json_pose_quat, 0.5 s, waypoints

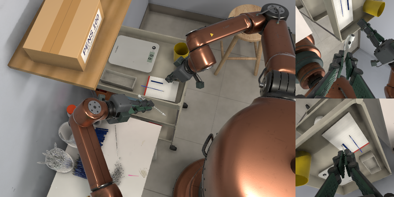R 413 -355 872, 43 -7 -90, 33 94 8, 3. L 457 -172 960, -57 -51 -64, -34 -57 75, 7. Camera 314 209 1976, 14 -37 -92, -96 -28 -3
{"right": {"position": [0.413, -0.355, 0.872], "rotation": [0.223, 0.173, 0.959, 0.003], "gripper": 0.003}, "left": {"position": [0.457, -0.172, 0.960], "rotation": [0.368, 0.860, -0.286, -0.209], "gripper": 0.007}}

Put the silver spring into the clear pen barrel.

{"right": {"position": [0.517, -0.274, 0.955], "rotation": [0.311, 0.198, 0.877, 0.307], "gripper": 0.000}, "left": {"position": [0.457, -0.172, 0.959], "gripper": 0.000}}
